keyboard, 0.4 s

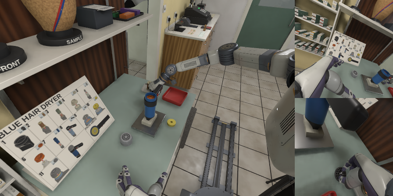R 67 670 807, 0 100 0, -97 0 -24, 6, tips 15 33 124, 15 62 125, 7 45 62, -10 43 56, -22 42 51. L 5 455 202, 10 49 86, 99 0 -11, 96, tips 15 12 123, 21 -106 124, 4 -106 125, -13 -107 122, -28 -104 102. Base. Camera 688, 2 64 77, 100 -3 0

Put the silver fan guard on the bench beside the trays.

R> a1 r21 z9 thumb 0 -8 0 index 0 8 0 middle 0 -1 3 ring 0 -1 2
